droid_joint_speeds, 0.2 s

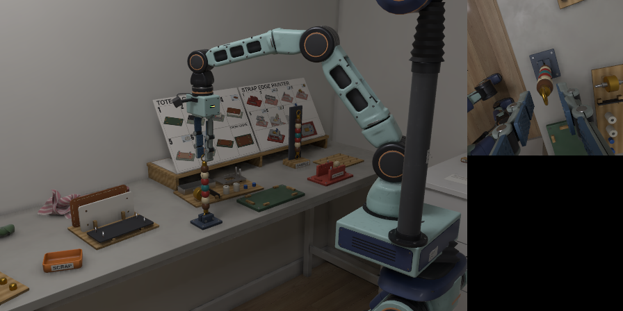R joints -19 31 2 74 0 75 118, 555 200 240, 0 1 -100, 99 -13 0, 36. Torso joints 330. Base. Camera -505 1171 677, 66 -69 -30, -72 -69 -1

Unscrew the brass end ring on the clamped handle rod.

[0.00, 0.02, 0.00, 0.03, 0.00, -0.05, 0.00, 0.74, 0.000, 0.000, 0.000, 0.00]
